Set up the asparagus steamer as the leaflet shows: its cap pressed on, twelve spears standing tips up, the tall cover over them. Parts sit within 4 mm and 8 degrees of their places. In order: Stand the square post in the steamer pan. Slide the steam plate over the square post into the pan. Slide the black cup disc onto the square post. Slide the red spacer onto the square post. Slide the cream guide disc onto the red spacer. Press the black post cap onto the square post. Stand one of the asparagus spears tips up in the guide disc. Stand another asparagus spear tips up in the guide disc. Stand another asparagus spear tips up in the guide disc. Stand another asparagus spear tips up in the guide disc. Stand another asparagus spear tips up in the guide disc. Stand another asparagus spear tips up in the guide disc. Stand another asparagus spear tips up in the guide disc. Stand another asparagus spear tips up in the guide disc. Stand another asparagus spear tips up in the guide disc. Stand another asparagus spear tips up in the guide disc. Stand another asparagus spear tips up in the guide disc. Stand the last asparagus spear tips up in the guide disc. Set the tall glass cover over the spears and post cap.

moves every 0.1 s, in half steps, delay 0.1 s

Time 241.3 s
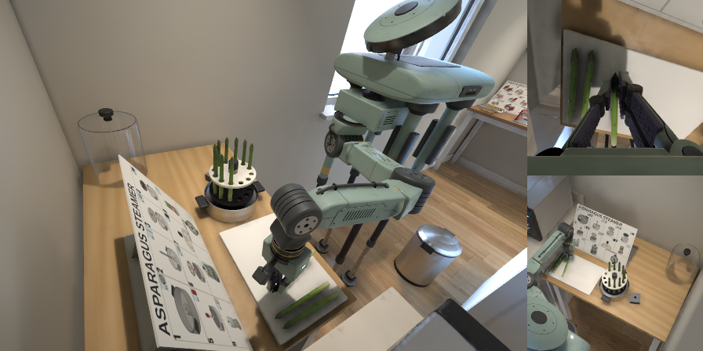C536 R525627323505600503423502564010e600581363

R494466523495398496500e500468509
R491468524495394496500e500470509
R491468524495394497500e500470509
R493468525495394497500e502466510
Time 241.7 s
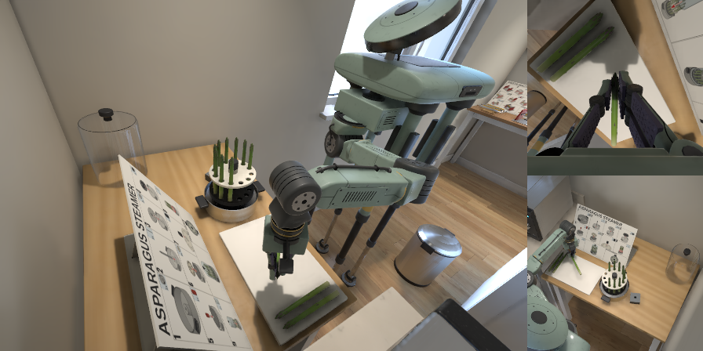C536 R523620328505600503400505496010e600575364

R495470526495394496500e499466511
R494470528495394496500e499462513
R492470527495394496500e498462514
R492468527495394496500e499460517
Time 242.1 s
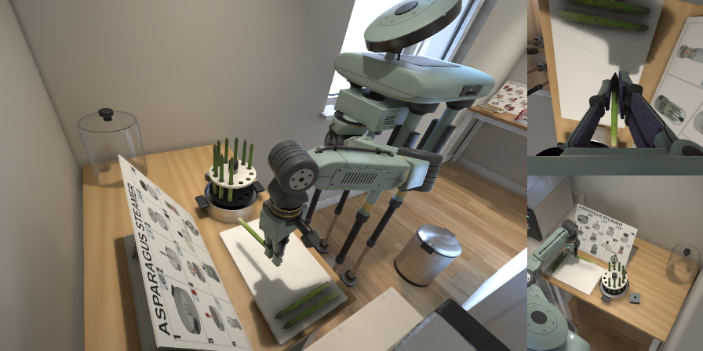C536 R522613334505600503431506428010e600568367

R492470527496396498500e499460517
R493472530498396499500e502480510
R493470530503396499500e504490506
R493472530506394501500e505506498
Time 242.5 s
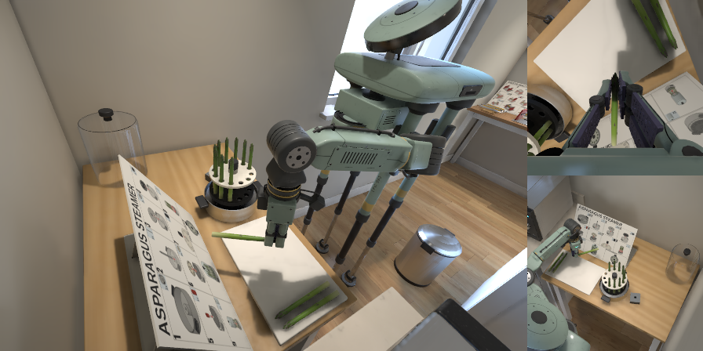C536 R520607340504600504500504400010e600560370

R493470530508396502500
R492472532513396501500e513502501
R490472531517396501500e514502502
R490474531523398502500e519504502
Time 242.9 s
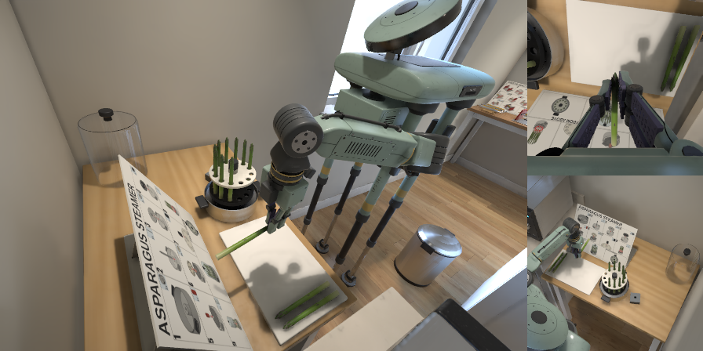C536 R518600346498599510569509428010e602560370

R492472532526400501500e521510498
R492472532529404498500e520520494
R491474533535404496500e522520495
R491474533540408494500e524522496
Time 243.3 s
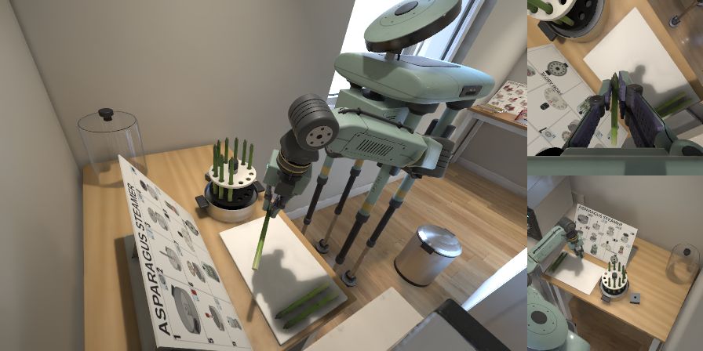C536 R516595353485596522599516494010e606562370

R491466540546414495500e526524496
R488464545549424498500e528538491
R486458555552442506500e533548491
R486452564553464518500e538550493
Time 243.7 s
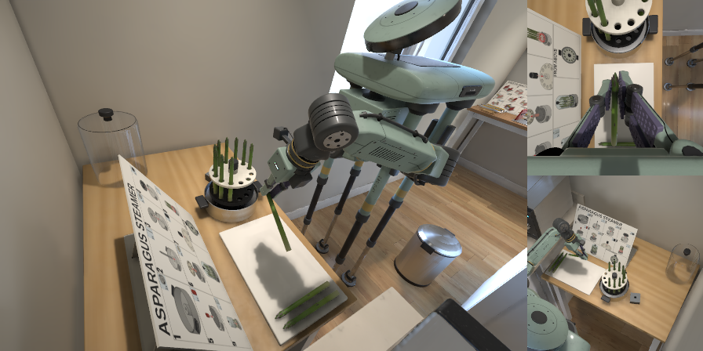C536 R514588361469587538583505556010e611567369

R485448570550482530500e536578488
R484446574548494540500e530608483
R483450576545498545500e515630483
R484450578544500547500e506636487
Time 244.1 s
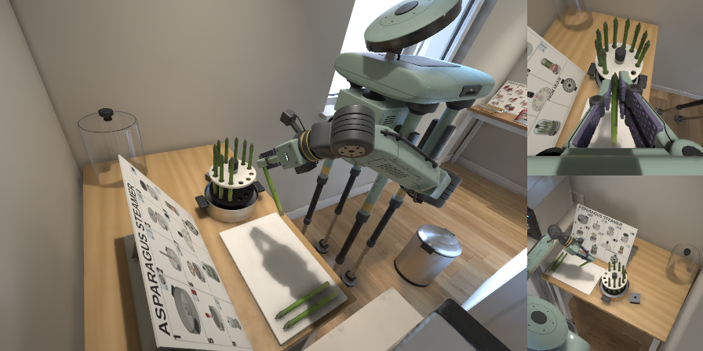C536 R511577376447562558572496570010e618582367

R486454579544500547500e501634498
R487462576543500542500e493628506
R490478570533500533500e482622510
R492498560522500523500
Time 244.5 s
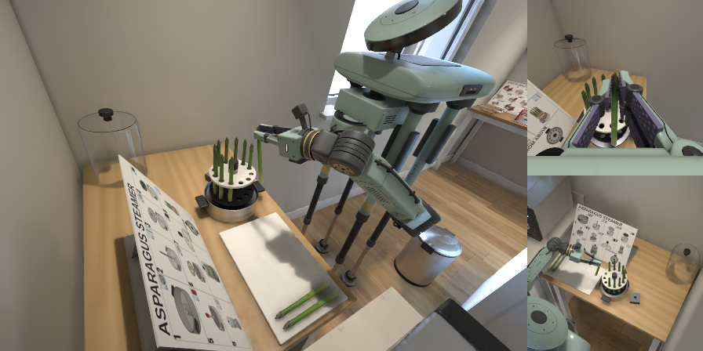C536 R508568392433522571572497569010e619609366

R493518539513500515500
R498532519
R500526504
hold
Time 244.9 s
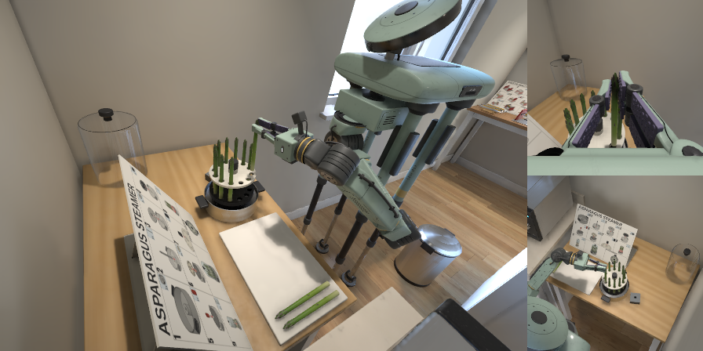C536 R507570400431506572572497570010e617624369

hold
hold
R497512497
R498526495499500502500
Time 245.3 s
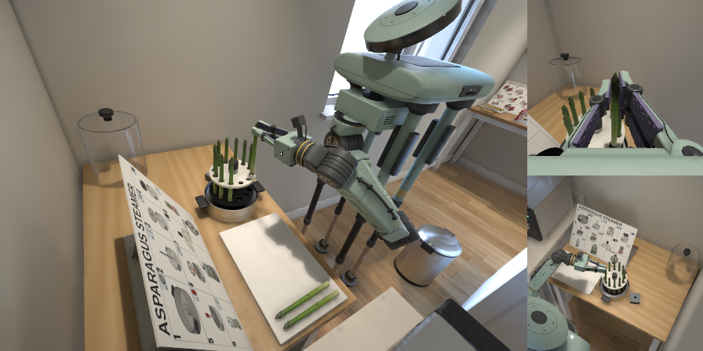C536 R507572401431506572572498569010e618625369

R498542495
R499556497
R500562500
R502562501e511542523
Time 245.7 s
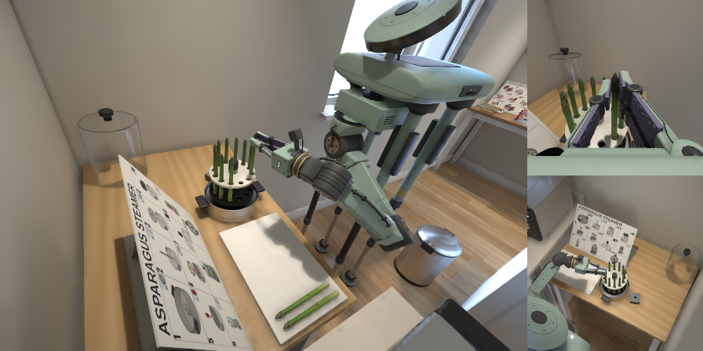C536 R506582400431506572572498569010e618632371

R501550503e510530518
R500538500e507522514
R500520500e501510507
Re501502503
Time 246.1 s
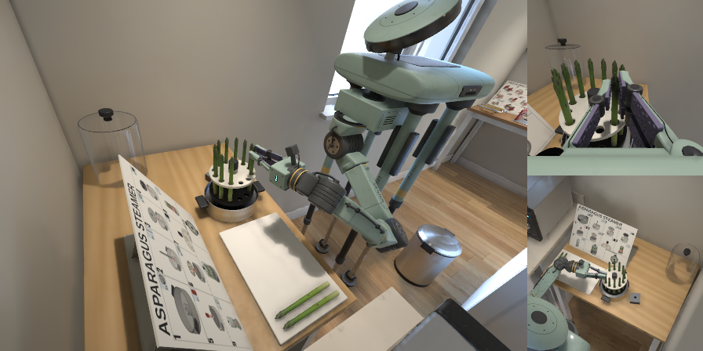C536 R506591400431506572572498569010e620640376

hold
hold
R500500500500500500508
hold
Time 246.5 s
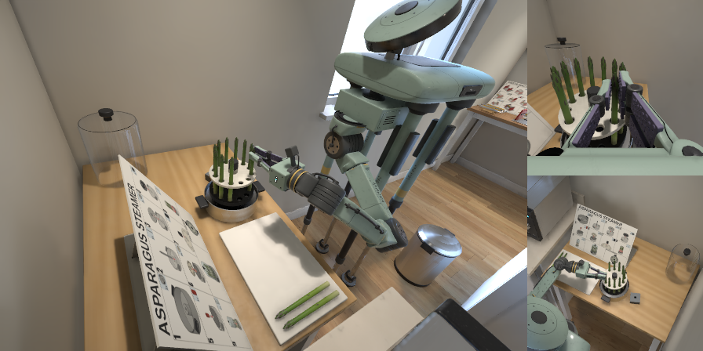C536 R506592400431506572572498569010e620640376

hold
hold
R502500496
R515500483
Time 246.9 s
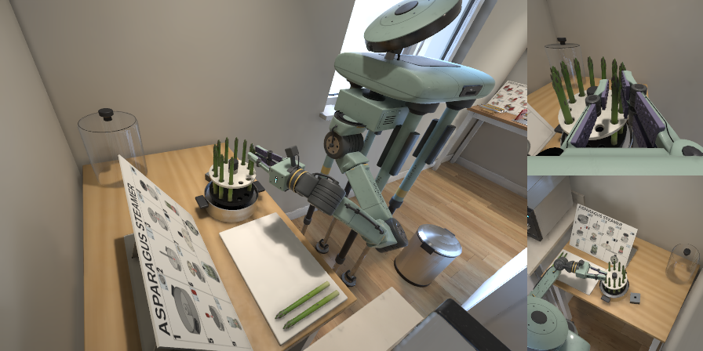C536 R506592400431506572572498569018e620640376

R527500464497500497514
R526510444488502488500
R519520430478502477500e512426470
R506528424466502464500
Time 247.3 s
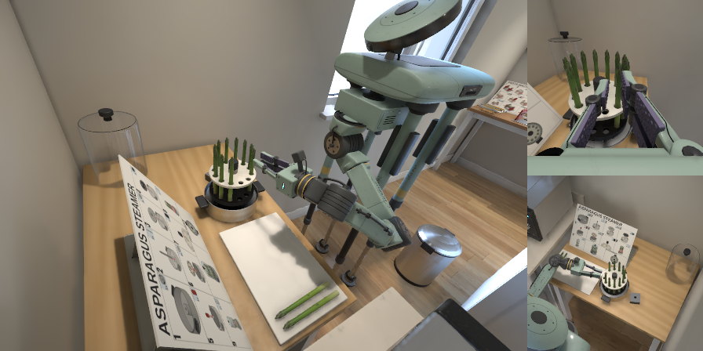C536 R511593391432514572572498569018e622638376

R498532424455502455500
R492534426450502451500
R492534426451502453500
R493532424448506456500e456378475
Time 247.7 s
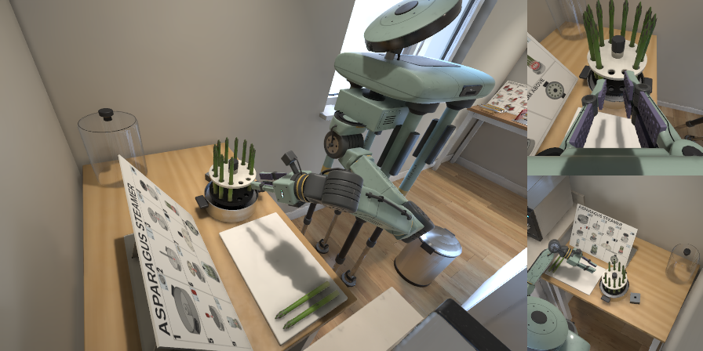C536 R511600375444554562573497569029e620614367

R494530427446514464500e452394485
R498526433442532478500e448420489
R501524441441554490500e446448493
R500520447443574500500e457450498
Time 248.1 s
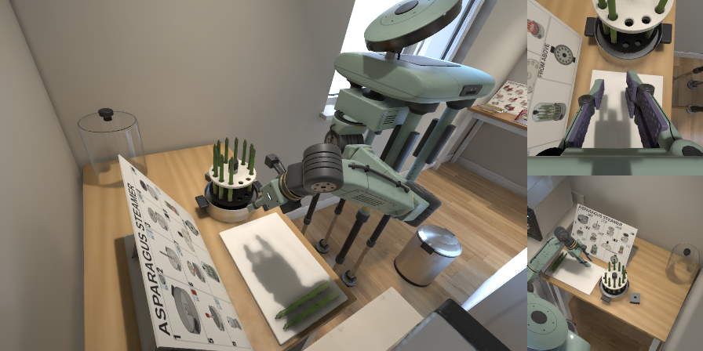C536 R511605360466584542583506555032e610593363

R501518454447584504500e466444502
R503512460454590505500e477440507
R504512462460594501500e477436511
R506512463465596499500e472454507
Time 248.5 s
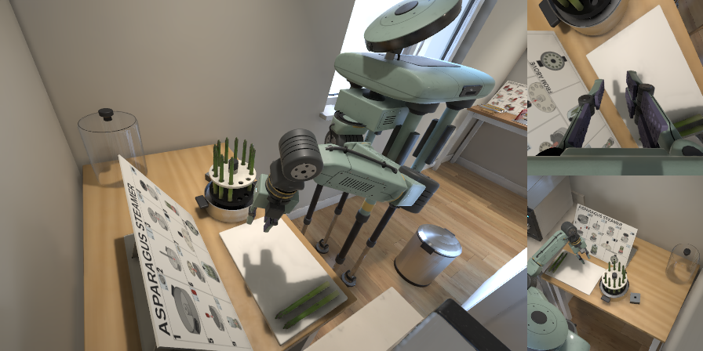C536 R511609351484596524598518493032e602582363

R506512463470600497500e476476504
R509512462477600498500e476474504
R509512462481602498500e479480503
R509510462487602499500e483500499
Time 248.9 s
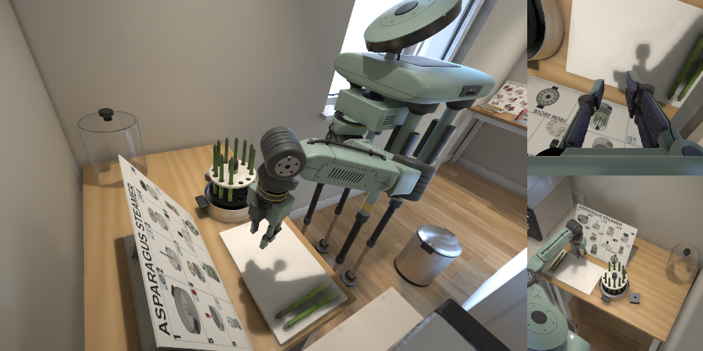C536 R513611343498599511568509427032e597574364

R510512463492606498500e488492501
R512512464496604500500e495492502
R512508464499606502500e496506498
R512510464503606503500e498518495
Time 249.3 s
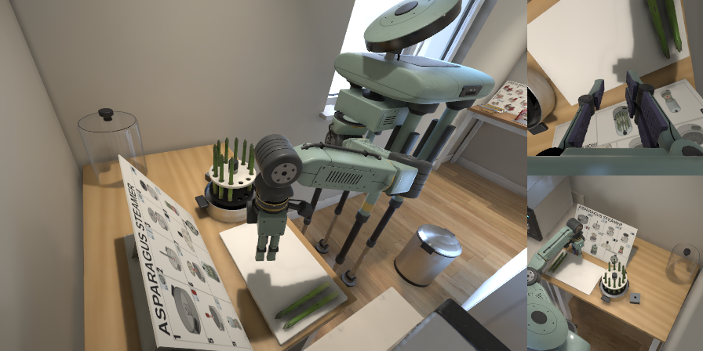C536 R515613335504600505499505400032e594572365

R514512465505608504500e502498501
R516512465505606504500e504496502
R516508465504606506500e503508497
R515512467504606506500e503518495
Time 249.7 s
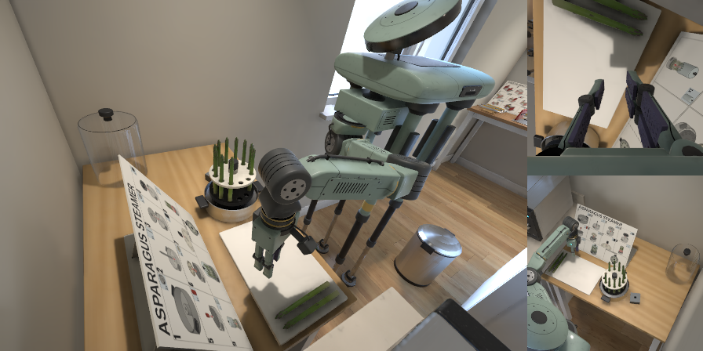C536 R518615328505600505429507430032e594574364

R517512468503606503500e502516496
R518514471503608503500e504502500
R518514471505606504500e506498501
R520518470505606504500e507506499
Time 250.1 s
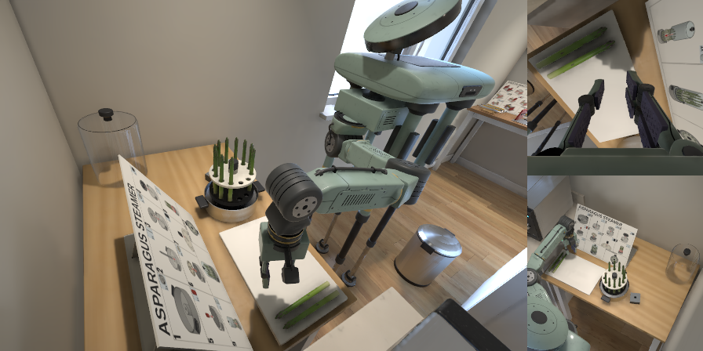C536 R522618321505600504400505500032e595576364

R520524470505602504500e508518497
R521532472503590503500e511522496
R519540478503574503500
R513546486501546503500
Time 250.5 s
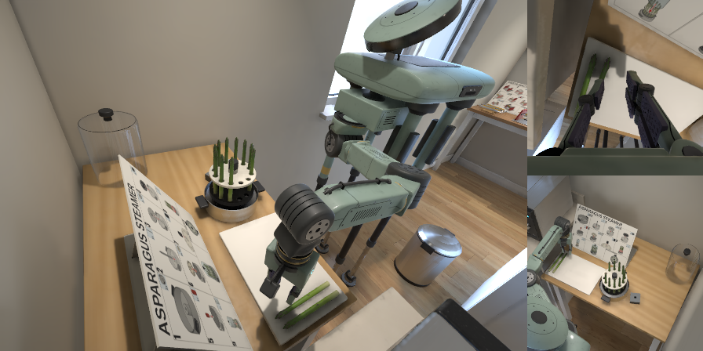C536 R526624315505600504423501563032e596579363

R506544492500522500500
R501526498
hold
hold
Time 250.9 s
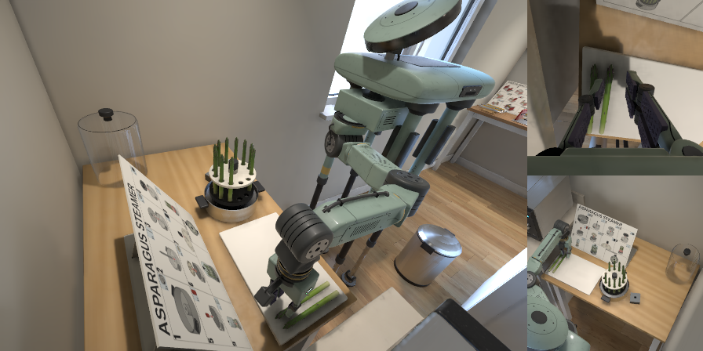C536 R527631314505600504434500575032e598584362

hold
R501516498502496501500
R502528496501494503500
R501528498
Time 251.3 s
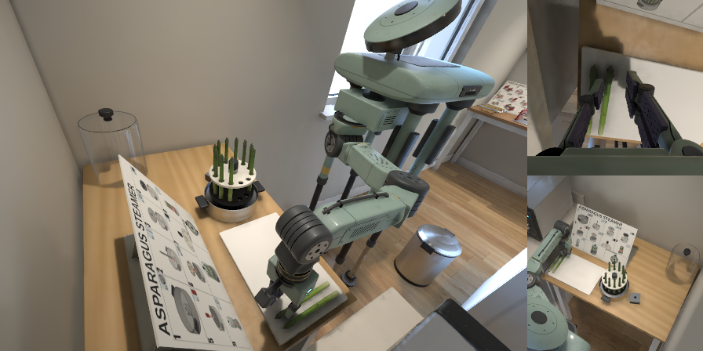C536 R527633314504600505432500573032e598585362

R497516501
R495508506e500496500
R493504510
R497500505
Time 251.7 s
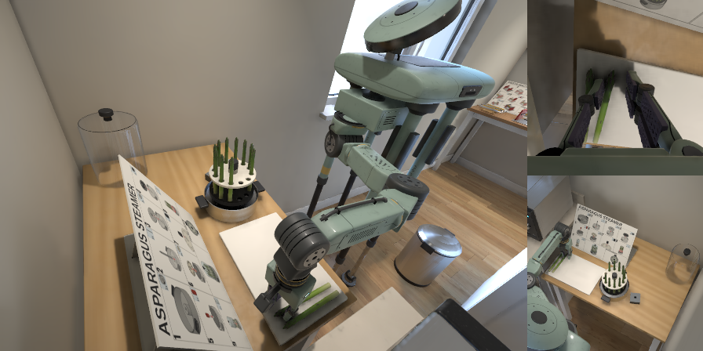C536 R527636314504600504431499573032e599587362

R503500499
R504500495
R502502496500500500476
hold
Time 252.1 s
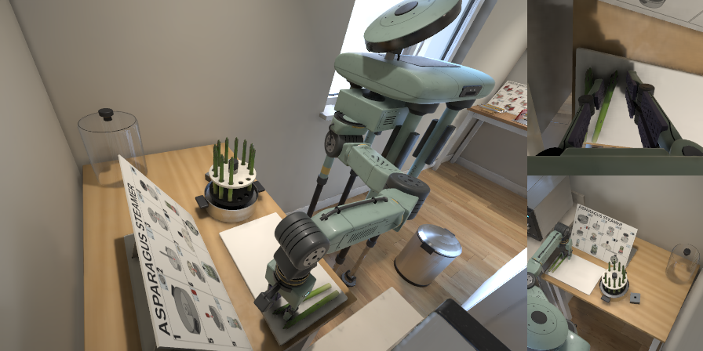C536 R527636314504600504431499573032e599587362

R500504500
R500502500
hold
hold
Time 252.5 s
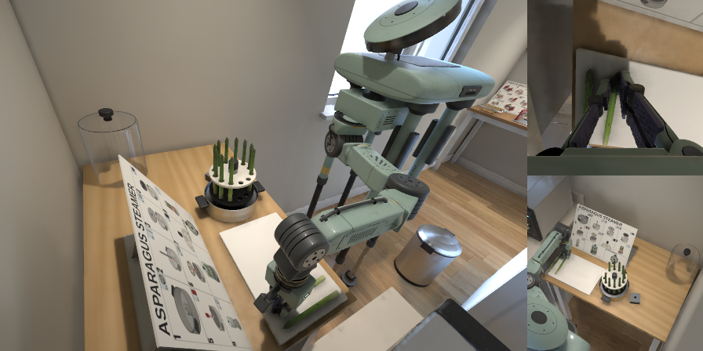C536 R527637314504600504431499573011e599587362

hold
hold
R500500500500500500497
hold
hold
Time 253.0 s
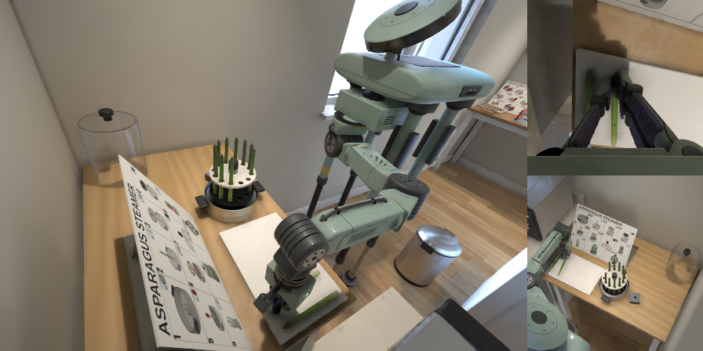C536 R527637314504600504431499573010e599587362

R499478502501496498500
R498458504501488498500
R498448510498466499500
R497448516496442498500e502468505
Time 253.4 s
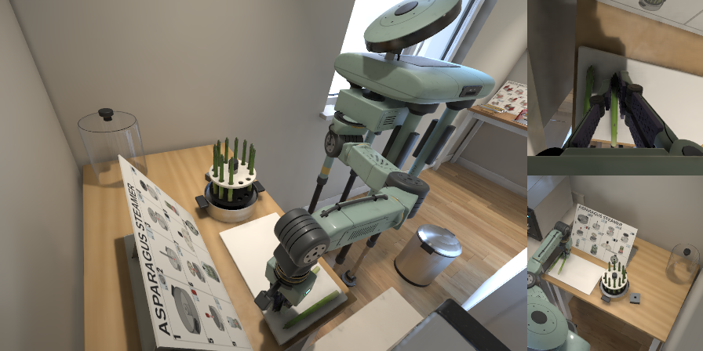C536 R527633314504600505429500570010e598585362

R495452520497420497500e501464507
R494458522496404494500e498466508
R494464522496398494500e498470508
R494466523495394496500e501472507
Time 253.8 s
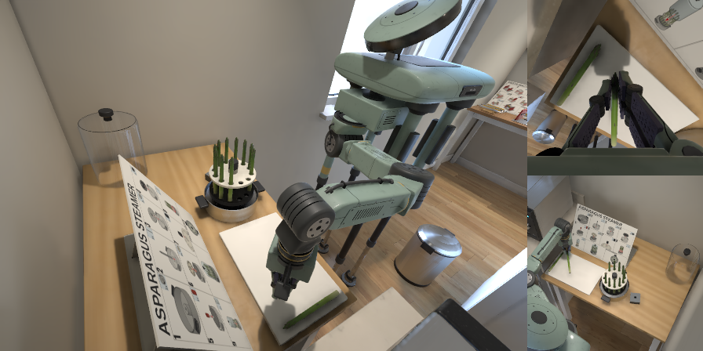C536 R526622318504600504403503524010e598578363

R494466522497394497500e503470508
R494468523497394497500e500470509
R494468523495394496500e499466511
R493470525496394494500e499470511
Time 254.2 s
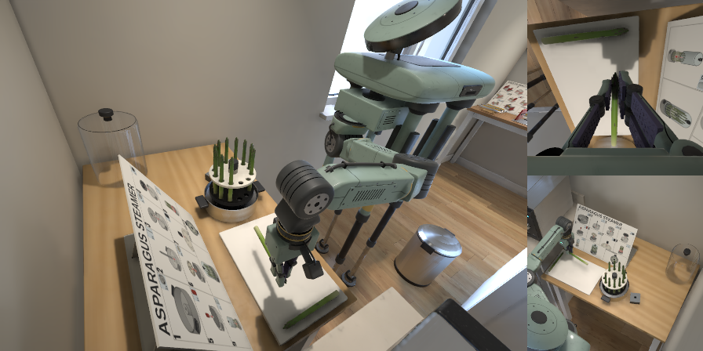C536 R525615323504600504414505450010e599572365

R493468525497396497500e499466511
R492470527497396497500e500464513
R494470528497394497500e501462516
R494470528499396497500e501462518
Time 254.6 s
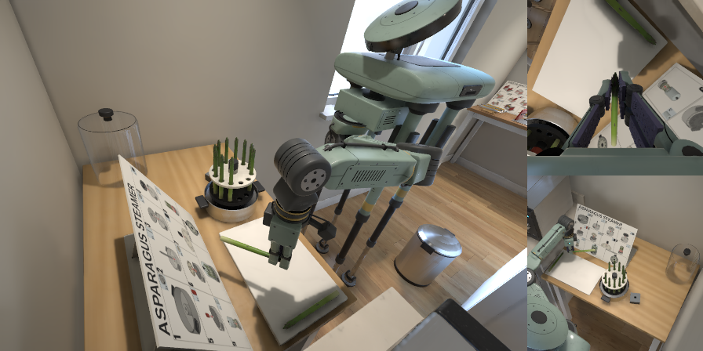C536 R523609329504600504473505404010e599564368

R491470529501398498500e502480510
R491470529505396498500e503494503
R491470529509394500500e507494503
R493470530513396501500e511500501
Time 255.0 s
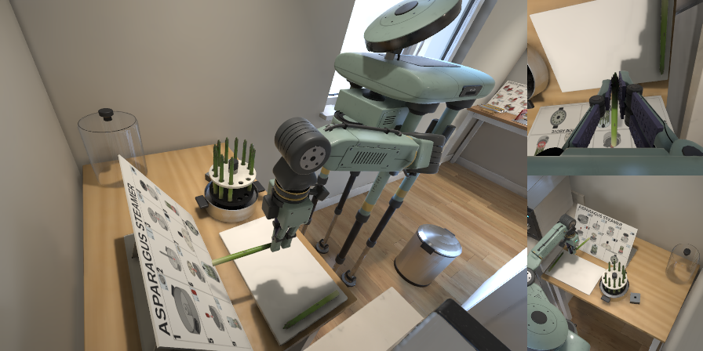C536 R521603335502600507546505412010e599560370

R492472532517400501500
R491474529522400501500e514510498
R490472531525400498500e515506500
R490474531529404498500e517514497
